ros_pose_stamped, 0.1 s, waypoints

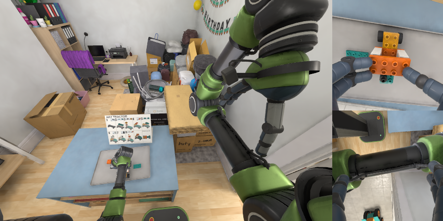R 276 -199 1592, 0 0 -100, 100 0 0, 126, tips 0 -75 146, 12 74 147, -12 74 147. L 439 296 893, -1 1 -100, -10 100 1, 44, tips 0 31 129, 12 -30 130, -12 -30 131. Base. Camera 116 -6 1794, 71 -6 -70, -8 -100 0
right_pose: {position: {x: 0.2758, y: -0.1990, z: 1.5918}, orientation: {x: -0.707, y: -0.707, z: 0.001, w: 0.001}}
right_gripper: {position: 0.1261}
right_thumb: {thumb_x: 0.0000, thumb_y: -0.0748, thumb_z: 0.1456}
right_index: {index_x: 0.0115, index_y: 0.0736, index_z: 0.1467}
right_middle: {middle_x: -0.0115, middle_y: 0.0736, middle_z: 0.1467}
left_pose: {position: {x: 0.4390, y: 0.2956, z: 0.8930}, orientation: {x: 0.049, y: -0.999, z: -0.003, w: 0.005}}
left_gripper: {position: 0.0436}
left_thumb: {thumb_x: 0.0000, thumb_y: 0.0306, thumb_z: 0.1293}
left_index: {index_x: 0.0115, index_y: -0.0301, index_z: 0.1304}
left_middle: {middle_x: -0.0115, middle_y: -0.0301, middle_z: 0.1307}
base: {forward: 0.0000, left: 0.0000, turn_left: 0.000}

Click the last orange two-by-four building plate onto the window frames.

right_pose: {position: {x: 0.2763, y: -0.1984, z: 1.5917}, orientation: {x: -0.707, y: -0.707, z: 0.001, w: 0.001}}
left_pose: {position: {x: 0.4392, y: 0.2956, z: 0.8914}, orientation: {x: 0.049, y: -0.999, z: -0.004, w: 0.004}}
left_gripper: {position: 0.0288}
left_thumb: {thumb_x: 0.0000, thumb_y: 0.0200, thumb_z: 0.1251}
left_index: {index_x: 0.0115, index_y: -0.0227, index_z: 0.1281}
left_middle: {middle_x: -0.0115, middle_y: -0.0211, middle_z: 0.1278}
base: {forward: 0.0002, left: -0.0006, turn_left: 0.000}
